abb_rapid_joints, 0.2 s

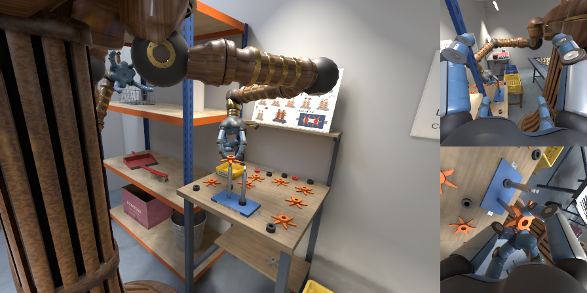R joints 35 89 -102 114 103 -99 -92, 483 -149 209, -38 -26 -89, -92 21 33, 0, tips 0 23 146, 39 -4 181, 0 35 180, 27 1 109. L joints 89 30 -38 134 151 -97 106, 300 304 550, -6 -100 5, -74 7 67, 195, tips 0 110 179, 110 0 179, 0 -110 179, -110 0 179. Torso joints 399. Base. Camera -200 -653 495, 74 61 -28, 65 -76 4
T_ROB_R: MoveAbsJ [35.4,89.0,-101.8,113.9,103.0,-99.3,-91.8], vmax, fine, tool0;
T_ROB_R: g_MoveTo 0.0;
T_ROB_R: Set_thumb [0.0,22.8,145.7];
T_ROB_R: Set_index [39.1,-3.6,180.5];
T_ROB_R: Set_middle [-0.2,34.6,180.3];
T_ROB_R: Set_ring [27.2,1.2,109.5];
T_ROB_L: MoveAbsJ [89.2,30.4,-38.0,133.9,150.9,-96.8,106.1], vmax, fine, tool0;
T_ROB_L: g_MoveTo 195.4;
T_ROB_L: Set_thumb [0.0,109.7,178.8];
T_ROB_L: Set_index [109.8,0.0,178.8];
T_ROB_L: Set_middle [0.0,-109.7,178.9];
T_ROB_L: Set_ring [-109.8,0.0,178.8];
Set_torso [399.4];
Set_base [0.0,0.0,0.0];

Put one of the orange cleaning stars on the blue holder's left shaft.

T_ROB_R: MoveAbsJ [35.4,87.5,-103.5,112.8,101.4,-98.0,-91.1], vmax, fine, tool0;
T_ROB_R: Set_thumb [0.0,26.1,141.5];
T_ROB_R: Set_index [34.6,-0.5,179.2];
T_ROB_R: Set_middle [4.0,29.7,178.7];
T_ROB_R: Set_ring [26.3,0.0,113.2];
T_ROB_L: MoveAbsJ [89.2,30.2,-38.0,133.9,150.8,-97.0,106.1], vmax, fine, tool0;
Set_torso [400.6];
Set_base [-0.2,0.1,0.0];
